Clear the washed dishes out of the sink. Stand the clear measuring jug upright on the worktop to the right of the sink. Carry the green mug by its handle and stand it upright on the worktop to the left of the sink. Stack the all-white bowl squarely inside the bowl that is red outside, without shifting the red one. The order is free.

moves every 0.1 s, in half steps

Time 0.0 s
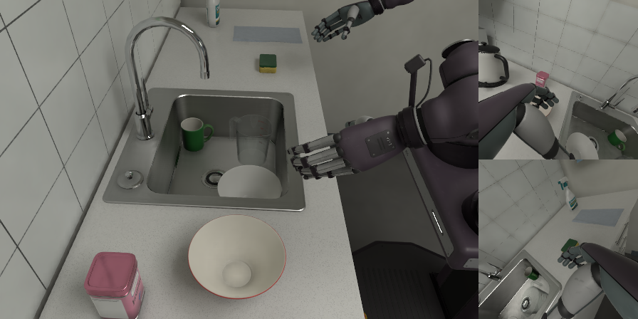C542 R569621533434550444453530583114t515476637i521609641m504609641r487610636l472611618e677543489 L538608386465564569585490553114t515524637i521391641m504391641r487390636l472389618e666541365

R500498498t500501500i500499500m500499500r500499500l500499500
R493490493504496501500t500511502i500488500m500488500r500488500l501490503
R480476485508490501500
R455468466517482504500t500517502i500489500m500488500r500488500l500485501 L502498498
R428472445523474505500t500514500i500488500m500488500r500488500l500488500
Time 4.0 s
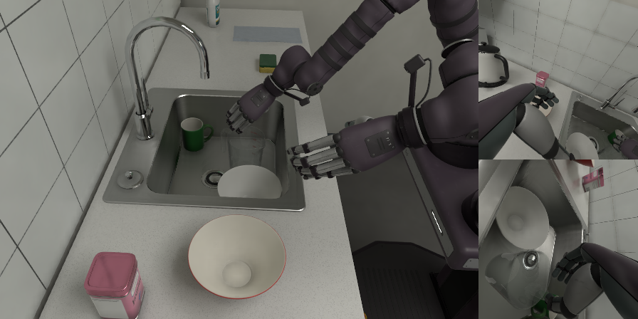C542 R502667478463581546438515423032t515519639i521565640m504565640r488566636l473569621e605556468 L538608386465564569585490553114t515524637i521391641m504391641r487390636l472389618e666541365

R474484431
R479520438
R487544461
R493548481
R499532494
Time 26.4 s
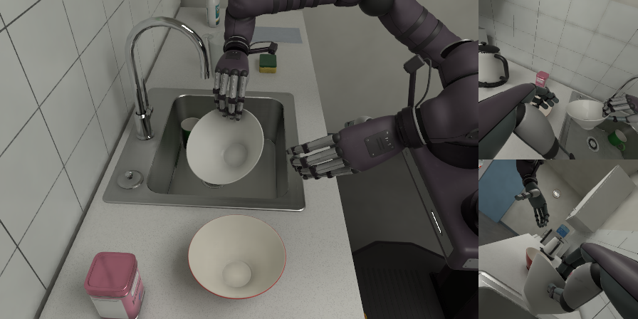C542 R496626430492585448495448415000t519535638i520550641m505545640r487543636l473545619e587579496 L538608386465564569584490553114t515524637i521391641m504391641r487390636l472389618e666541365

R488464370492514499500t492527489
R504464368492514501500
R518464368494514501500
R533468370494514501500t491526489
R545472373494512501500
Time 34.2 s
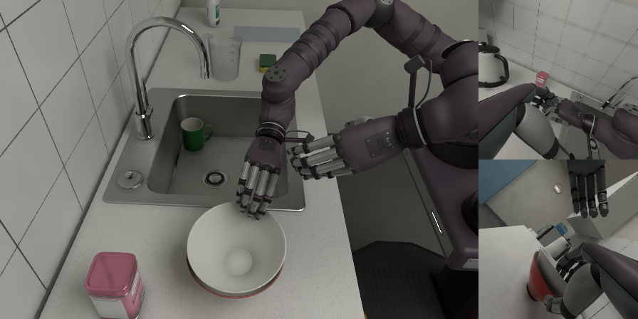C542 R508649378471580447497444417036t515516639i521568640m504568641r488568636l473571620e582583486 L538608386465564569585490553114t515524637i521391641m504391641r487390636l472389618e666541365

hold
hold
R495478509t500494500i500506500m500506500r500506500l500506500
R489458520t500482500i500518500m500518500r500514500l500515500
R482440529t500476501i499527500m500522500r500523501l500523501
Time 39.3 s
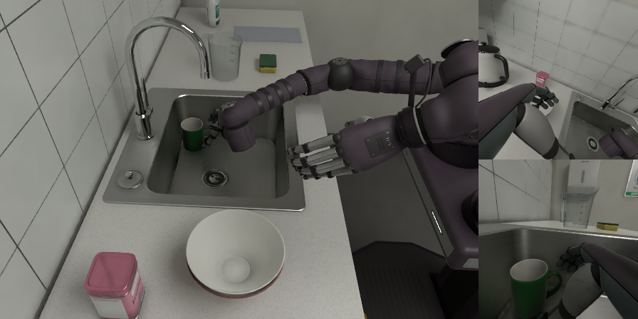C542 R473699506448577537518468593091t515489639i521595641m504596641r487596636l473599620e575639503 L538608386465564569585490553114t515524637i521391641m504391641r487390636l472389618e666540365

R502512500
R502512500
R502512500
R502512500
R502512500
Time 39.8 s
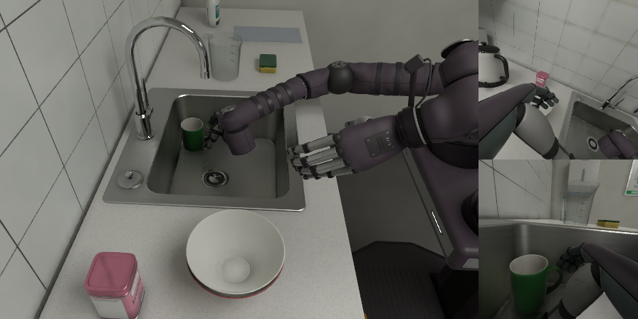C542 R473702506448577537518468593091t515489639i521595641m504596641r487596636l473599620e575642502 L538608386465564569585490553114t515524637i521391641m504391641r487390636l472389618e666541365

R502512500
R502512502
R502512502
R502512500
R502508500
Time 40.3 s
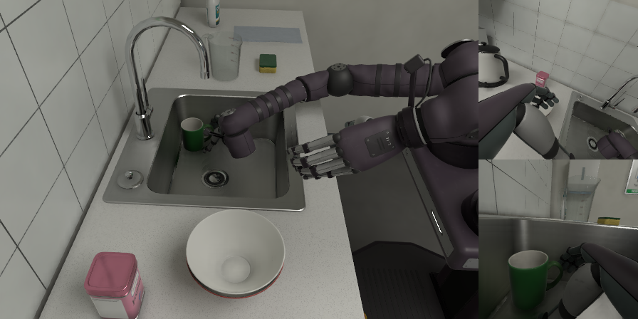C542 R473705506448577537519468593091t515489639i521595641m504596641r487596636l473599620e575643501 L538608386465564569585490553114t515524637i521391641m504391641r487390636l472389618e666541365

hold
R502500500
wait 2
R505498491
R507498481
R508498471
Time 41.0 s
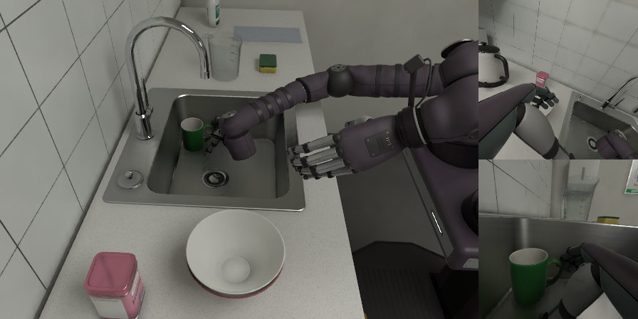C542 R474706504448577537518468593091t515489639i521595641m504596641r487596636l473599620e575643501 L538608386465564569585490553114t515524637i521391641m504391641r487390636l472389618e666541365

R510498466
R509498464
R509498464
R505498465
R503498463
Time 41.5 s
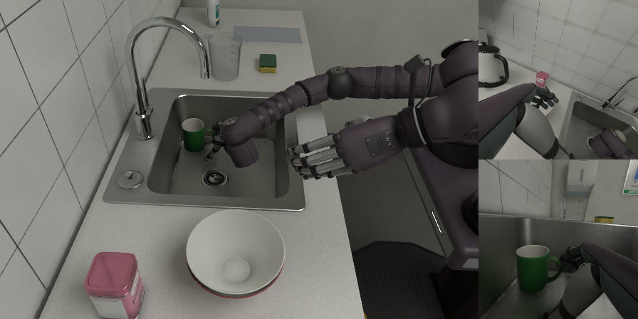C542 R475705497448577537518468593092t515489639i521596641m504596641r487596636l473599620e574644498 L538608386465564569585490553114t515524637i521391641m504391641r487390636l472389618e666541365

R501498465
R500498472
R502498486i501499500
R504498499
R505498509
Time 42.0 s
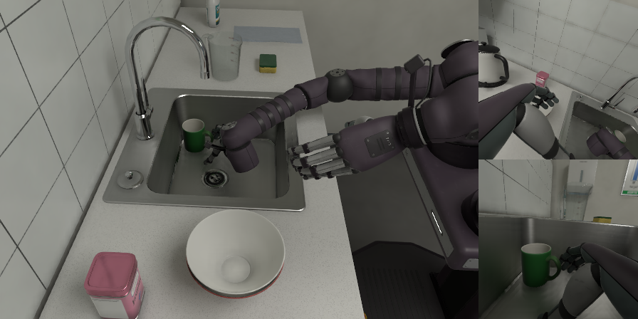C542 R475706493448577537518468593091t515489639i522595641m504596641r487596636l473599620e573644494 L538608386465564569585490553114t515524637i521391641m504391641r487390636l472389618e666541365

R504498512
Ri499500500
hold
hold
Rt500507500i500494500m500494500r500494500l500493500
R501496506494500501500t500513500i500488500m500488500r500488500l500487500
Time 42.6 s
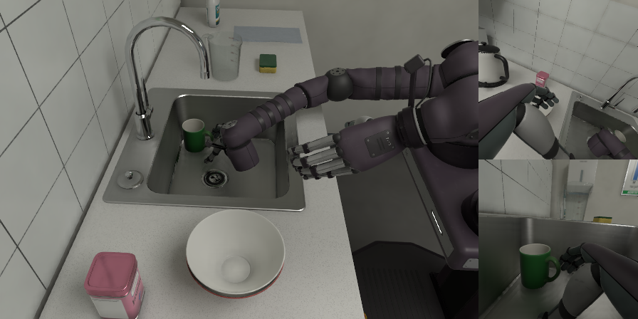C542 R475706494448577537518468593084t515493640i521592641m504592641r487593636l473595621e573644495 L538608386465564569585490553114t515524637i521391641m504391641r487390636l472389618e666541365

R500496512488500502500t500513500i500488500m500488500r500488500l500487500
R500494516482500502500t500512500i500488500m500488500r500488500l500488500
R498496516480500501500t500511500i500488500m500488500r500488500l500487500
R498494516480500501500t500509500i500488500m500488500r500488500l500489500
R498496518482500500500i500495500m500494500r500495500l500495500e510506527
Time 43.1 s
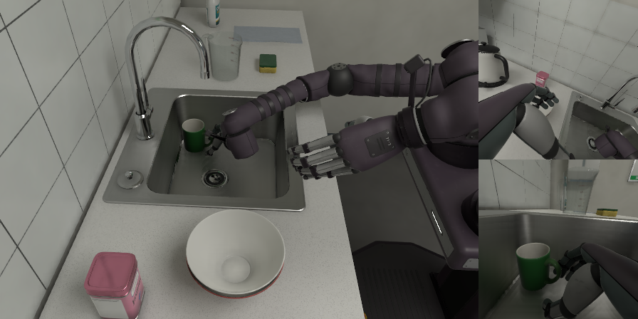C542 R475705497447581527519480596046t515511640i521572641m504573641r487573636l473574620e575643501 L538608386465564569585490553114t515524637i521391641m504391641r487390636l472389618e666541365

R498496516482500500500t500504500i500496500m500501500r500496500l500497500
R498498516482500500500t500502500i500495499m500497499
R498496516480500501500t501516498i500487497m500492498
R498494518480500501500t499500500i501500500m500496500r500499500
R498496516480500501500t499498500i500504501
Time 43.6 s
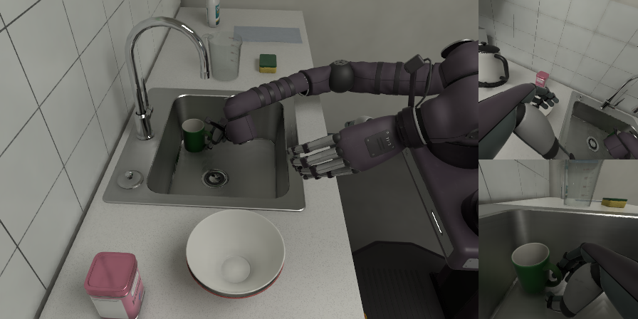C542 R474705500447583515519494598032t515519639i521565640m504568640r487570636l473573620e577643507 L538608386465564569585490553114t515524637i521391641m504391641r487390636l472389618e666541365

R498496516480500501500
R498496516482502500500
R498496516482502502500
R498496514484500502500
R500498512488500502500
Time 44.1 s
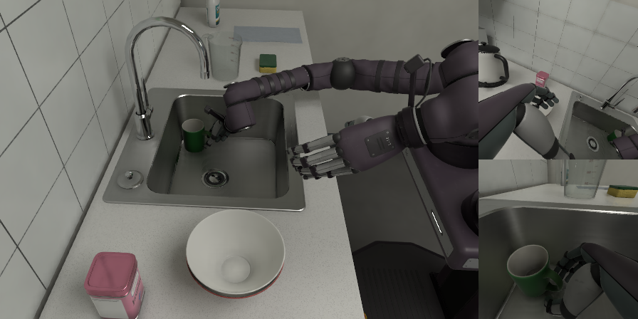C542 R473705502446584504520508598040t515514639i521569640m504569641r488570636l473573620e580643512 L538608386465564569585490553114t515524637i521391641m504391641r487390636l472389618e666541365

R501496506492500501500
hold
hold
R502498500
hold
Rt501505500i501491501m500501500r500490501l499490500
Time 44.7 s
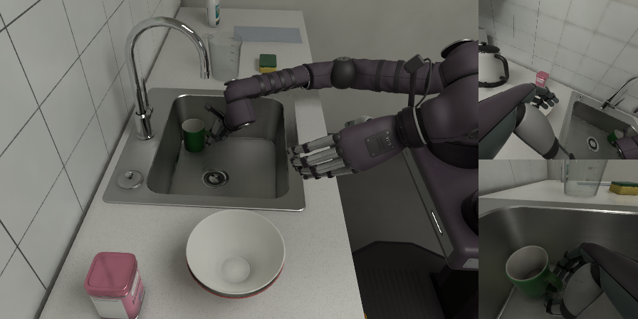C542 R473705503446584502520510597040t515514639i521569641m504569641r488570636l473573620e581644513 L538608386465564569585490553114t515524637i521391641m504391641r487390636l472389618e666541365

Ri501484495r500484495l497486498
Ri500484495r500484494l498486497
Ri499484494r501485493l499486496
Ri498485492r502486492l501487495
Ri498486492r502487492l502488494
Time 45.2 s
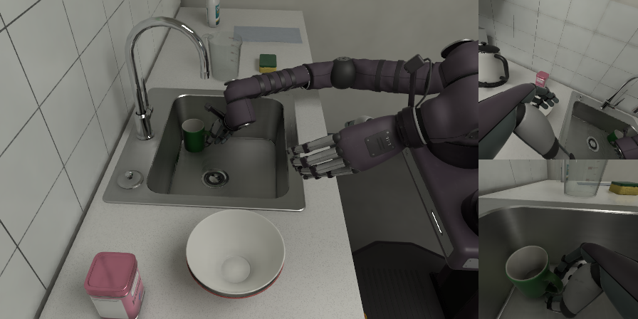C542 R473705503446584502520510597022t516519639i520543631m504570641r489544626l471549615e581644513 L538608386465564569585490553114t515524637i521391641m504391641r487390636l472389618e666541365

Ri498486491r502487491l503488494
Ri499489491r502488490l503489493
Ri499492492r502489490l502490492
Ri499496494r501492490l502490492
Ri500495493r501495492l501493492
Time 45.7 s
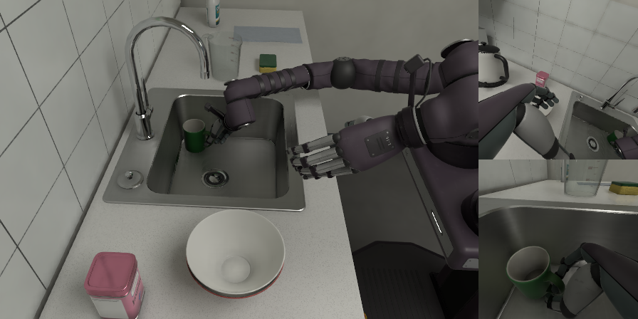C542 R473705503446584502520510597015t516520639i519530621m504570641r491528612l475533604e581644513 L538608386465564569585490553114t515524637i521391641m504391641r487390636l472389618e666541365

Ri501495493r500497494l501495493
Ri501495493l501498495
Ri501497493
Ri499499495
Ri499501497
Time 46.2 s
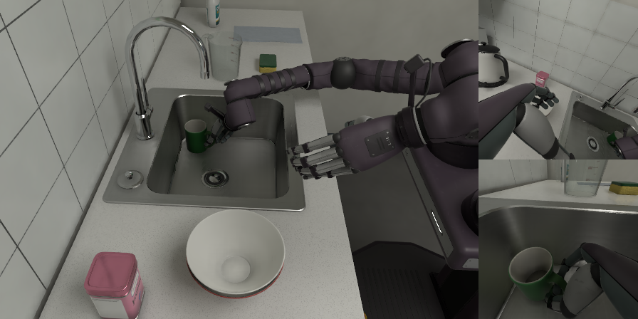C542 R473705503446584502520510597013t516520639i519525612m504570641r491525606l476529597e581644513 L538608386465564569585490553114t515524637i521391641m504391641r487390636l472389618e666541365

R502492500i499502500r501501500
R504482497i499503503
R508468497i500503505r501501499
R511450494i500502505
R515438494i500499503r499500500
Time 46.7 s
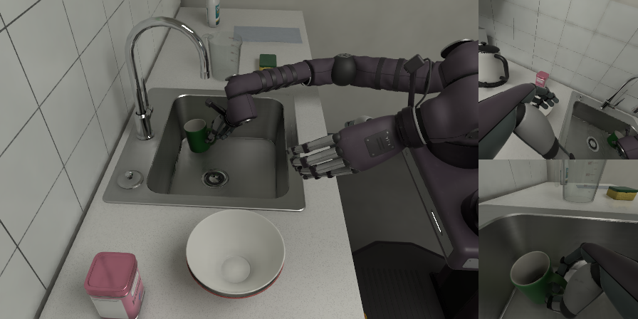C542 R474699503446584502520510598016t516519639i518531618m504570641r493526605l476529597e581641515 L538608386465564569585490553114t515524637i521391641m504391641r487390636l472389618e666541365

R519432493i500496499r499499501e504476516
R525428494i500493494r498499502
R535420493500498500500i500490489r498499504
R545412488500496500500i501490489r499501505
R550406479502488502500i501492490
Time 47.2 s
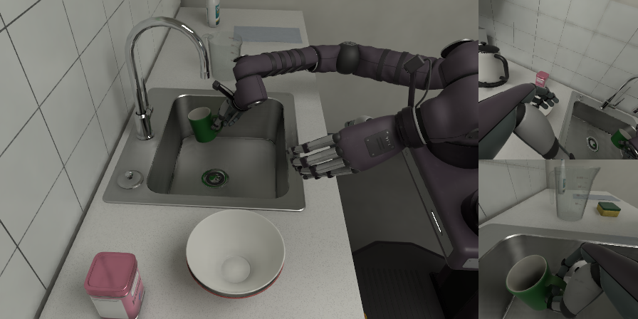C542 R481683501446584501518510598013t516519639i519524614m504570641r490524607l476529597e584634521 L538608386465564569585490553114t515524637i521391641m504391641r487390636l472389618e666541365

R549406471503482504500i499496493r501504504e526458541
R545404460503478504500i498500496r501506503e523464533 Le498500500
R537408446501476504500i499504498r501507502
R525414432501474504500i500506500r500506500
R515428421501472504500t499500501i500505500r500502499
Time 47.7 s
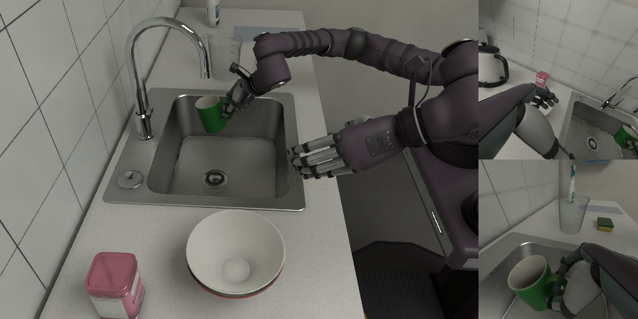C542 R488664490445583493501509600016t516519639i519531615m504570641r492530606l476529597e588626527 L538608386465564569585490553114t515524637i521391641m504391641r487390636l472389618e666541365

R502440411501470506500t500500501i500501499r500498499
R493450404501468506500i499494497r500493499e485486478
R484462399499466506500t501500500i499492497r499492499e478496471
R478472398499464506500i500492498r499492499e478500469 Le498500500
R474478399499462508500i500491496r499496502e475502465
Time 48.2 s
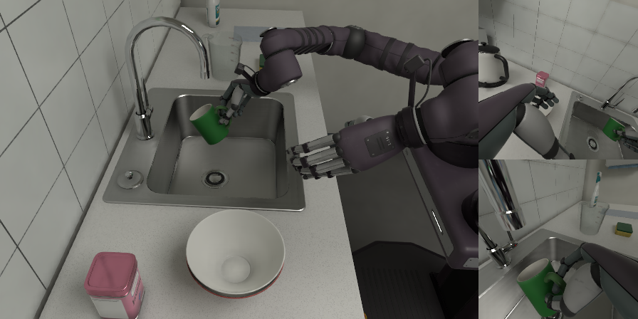C542 R485655468445581479476509597015t516519640i519528617m504570641r491519603l476529597e584622522 L538608386465564569585490553114t515524637i521391641m504391641r487390636l472389618e666540365

R472482401499462508500i501491492r500502505e482504470
R471482405499462508500i501492490r501508507e482506470
R471482407497462508500i500496493r501508504e482506470
R471484409497462508500t500501499i498500496r501508501e479510467
R471482409497462506500t499501499i499504499r500508501e481510466 Le498504500
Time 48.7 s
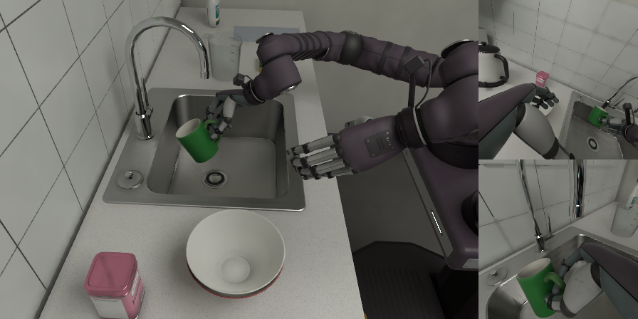C542 R479652446449578463449508586014t516519640i518526614m504570641r493526604l476529597e580623514 L538608386465564569584490553114t515524637i521391641m504391641r487390636l472389618e666541365

R471482407497462506500t499501499i500506500r499508503e478512461
R471482405497462506500i500504499r498505505
R469486403495462507500i499500497m499500500r498501506
R468484401495462507500t501499500i499495494m499500499r500494501
R468482399495464507500i499491493r499492499e473512439
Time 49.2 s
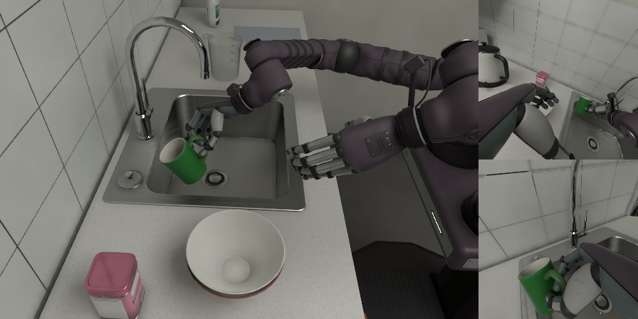C542 R472649424460575448426507567016t515520639i518531615m503570640r491527607l476529597e575625504 L538608386465564569584490553114t515524637i521391641m504391641r487390636l472389618e666541365

R468482397495466507500i500491496r500492499e477512433
R468484397495468507500i501492497m501500500r500493499e476512427
R466484398495470505500t500501501i501492497m501500502r502498501e479506418 Le495496497
R468484397495472505500t499502501i501495496m502501502r502503502e478500410
R468490397495474505500t499503501i499498495m502501503r501508502e483504403
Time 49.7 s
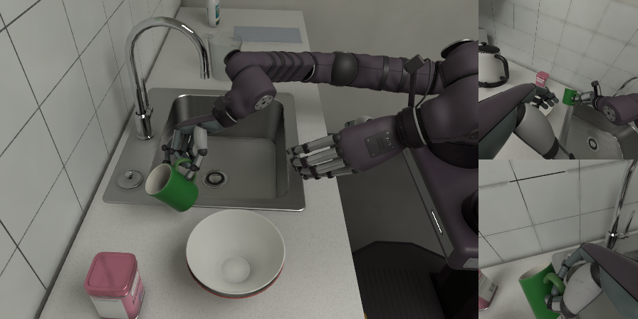C542 R465646401471572437412506548015t515518640i519524616m505572642r493521604l476529597e570626488 L538608386465564569584490553114t515524637i521391641m504391641r487390636l472389618e666540365

R468494399495476505500t500504500i499502497r500508501
R471502407497480505500t500503500i499505499m499498499r499508501
R475514423496484503500t500501500i500505499m498495496r498508503
R484528446496488503500t500499499i500498498m498497497r499499503
R492536471t500497499i500494496m499498498r499494500
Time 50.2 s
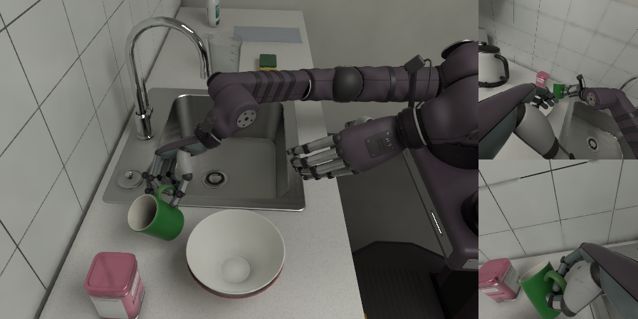C542 R460648384479571433407506535015t514521640i519532617m504570640r491530605l476529597e568626467 L538608386465564569584490553114t515524637i521391641m504391641r487390636l472389618e666541365

R499538492i500491495r499492499
R505534505t500499500i500491493m500501501r499492499
R510530515t500501500i500491491m501503502r500496502
R513528518t500504500i499495491m502504503r502501504
R513528518t500506500i498499495m502504503r501508505
